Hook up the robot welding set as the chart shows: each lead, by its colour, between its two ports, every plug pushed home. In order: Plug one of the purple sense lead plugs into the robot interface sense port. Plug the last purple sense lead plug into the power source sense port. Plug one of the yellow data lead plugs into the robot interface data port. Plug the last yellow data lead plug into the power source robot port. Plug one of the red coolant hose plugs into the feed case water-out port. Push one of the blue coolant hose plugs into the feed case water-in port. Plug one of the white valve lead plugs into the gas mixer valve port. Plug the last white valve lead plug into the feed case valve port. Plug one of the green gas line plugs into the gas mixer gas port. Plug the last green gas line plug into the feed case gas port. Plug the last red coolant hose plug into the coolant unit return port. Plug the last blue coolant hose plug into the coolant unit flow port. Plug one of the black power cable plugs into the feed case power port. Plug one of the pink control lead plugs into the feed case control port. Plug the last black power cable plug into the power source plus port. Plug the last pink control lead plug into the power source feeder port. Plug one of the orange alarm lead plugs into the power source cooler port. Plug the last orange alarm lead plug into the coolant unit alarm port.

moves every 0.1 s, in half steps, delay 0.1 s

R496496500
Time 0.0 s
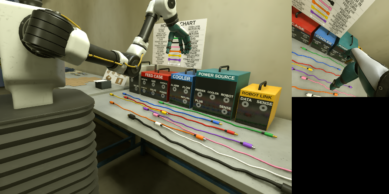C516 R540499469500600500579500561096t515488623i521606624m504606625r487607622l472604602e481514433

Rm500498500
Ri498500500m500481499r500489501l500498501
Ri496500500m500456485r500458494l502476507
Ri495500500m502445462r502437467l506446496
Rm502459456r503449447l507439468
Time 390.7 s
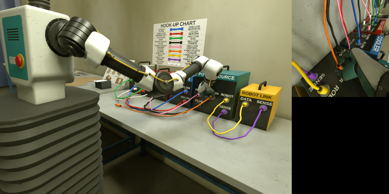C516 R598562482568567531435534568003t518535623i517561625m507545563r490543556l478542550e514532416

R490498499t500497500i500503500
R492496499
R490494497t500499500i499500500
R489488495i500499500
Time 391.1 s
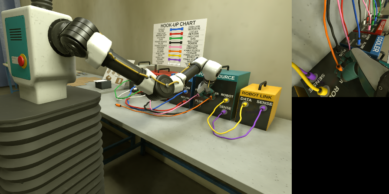C516 R597563482568566531436534568010t518530623i517565625m507545563r490543556l478542550e514535413

R485480494i500499500
R475466489500502500500
R464452480500508500500t500499500m500500502r500499501l500499501
R452440460500516500500t499498500i499501500m500499506r500499502l501497503
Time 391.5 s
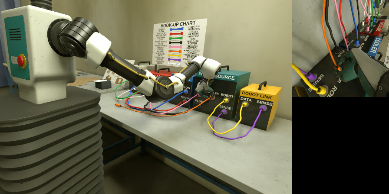C516 R595560481568566531436534569009t518530623i517564625m507545563r490543556l478542550e514536410

R446434445500524500500t498498500i498502500m500498507r500498506l500499504
R441436439500528500500t498498501m500499507r500499504l501498504
R443440439500528500500m500500505r500499506l500499505
R453452452500522500500m500500502r500499505
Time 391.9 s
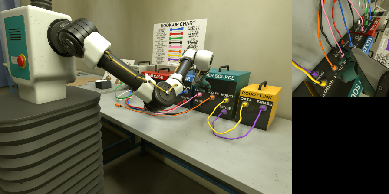C516 R585549471572566521446534577011t516528624i516566625m507543570r490541560l479540554e513540395

R468466466500516500500t499500500m499500502l500500503
R482482484
Rr500500501l500500502
Rm500501501
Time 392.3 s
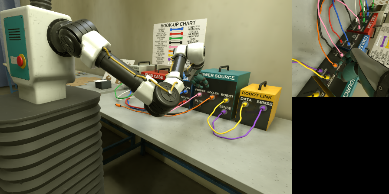C516 R579542464574566513455534583012t515527624i515566625m506543573r490540565l478539558e514538384

hold
hold
B500504503
Rl501500500 B499515511
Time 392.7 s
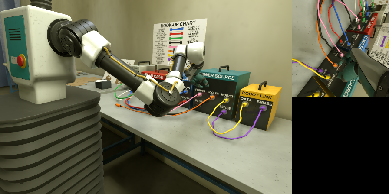C516 R579542464574566513455534583013t515527624i515566625m506544574r490540566l478539560e514538384

B498530521
B497544531
B496554538
B495560543
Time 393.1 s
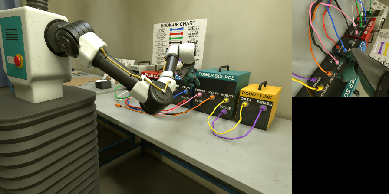C516 R567542478573566517451534580013t515527624i515566625m506544574r490540566l479539560e506538395

B495558541
B496552537
B497540529
B498526519
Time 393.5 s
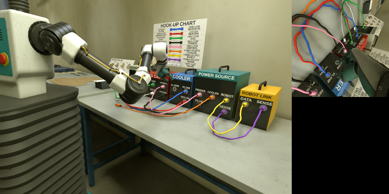C516 R535541507571566525442535574013t515527624i515566625m506544574r490540566l479539560e487537417

R504500496500500502500
hold
hold
hold
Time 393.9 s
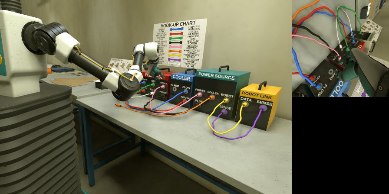C516 R527542514570566527440535572013t515527624i515566625m506544574r490540566l479539560e481537423

hold
hold
hold
hold
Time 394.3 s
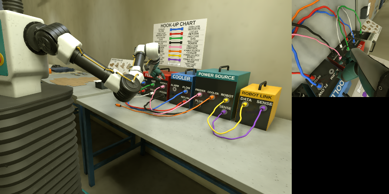C516 R527542514570566527440534572013t515527624i515566625m506544574r490540566l479539560e481538423

hold
hold
hold
R490496499502504504500
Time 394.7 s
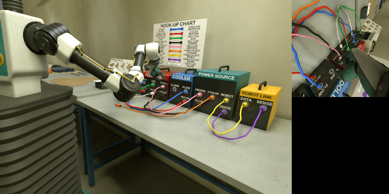C516 R528542514570566527440534572013t515527624i515566625m506544574r490540566l479539560e481538423

R480498500501508508500
R468500498502516516500
R458500499503522523500
R450502496505526527500
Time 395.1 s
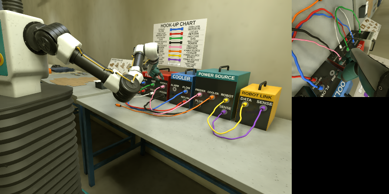C516 R525543514567570524441531575013t515527624i515566625m506544574r490540566l479539560e480538424

R446504498507528529500
R446506496507530529500
R448506498507530529500
R448506498505528529500
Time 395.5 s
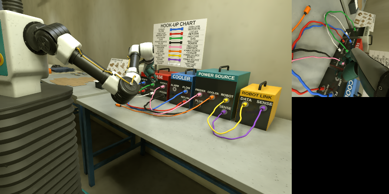C516 R515544513557581515452517586013t515527624i515566625m506544574r490540566l479539560e478541423

R448508498504528531500
R448508496504528531500
R446510496506528531500
R448512496507528529500
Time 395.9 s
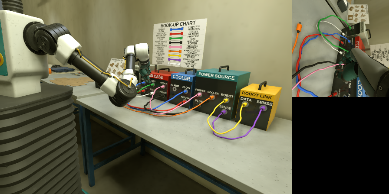C516 R505547512542590509467506594013t515527624i515566625m506544574r490540566l479539560e476543423

R448514496507530529500
R450514496505530529500
R450514496504528531500
R450516496504528531500
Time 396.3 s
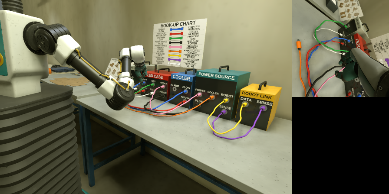C516 R495550511525597506486498599013t515527624i515566625m506544574r490540566l479539560e473547420

R452518494505528529500
R452520494507528529500
R452522494506528531500
R454526497506530531500
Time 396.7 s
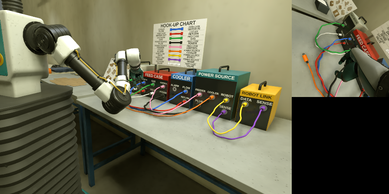C516 R485554510507600506506493600013t515527624i515566625m506544574r490540566l479539560e470550417

R456528497504530531500
R458532497505528529500
R460534495505528529500
R464538494505528529500
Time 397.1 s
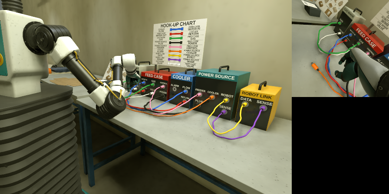C516 R476560510487599510526493596013t515527624i515566625m506544574r490540566l479539560e465554413

R468540494507528529500
R472546497505526527500
R478548497505524525500
R486540498504518519500
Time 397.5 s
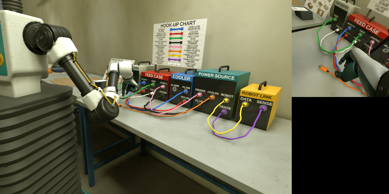C516 R470568509471594518545497589013t515527624i515566625m506544574r490540566l479539560e458559407

R492530499503512512500
R494514499
R496504500500502502500
R498498500
